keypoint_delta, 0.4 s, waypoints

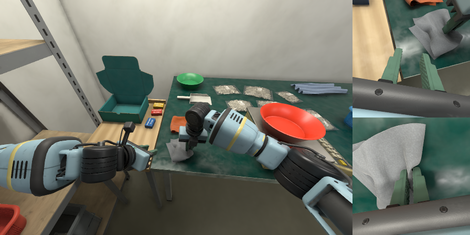R 59 501 344, -8 100 1, 100 8 -2, 8. L -99 415 277, 36 70 62, 87 0 -49, 30. Base. Head 5 42. Camera 517, 0 67 74, 100 0 0

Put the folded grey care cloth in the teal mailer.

R498490500503501499494500499 L500499501500502498500502499 B500500500
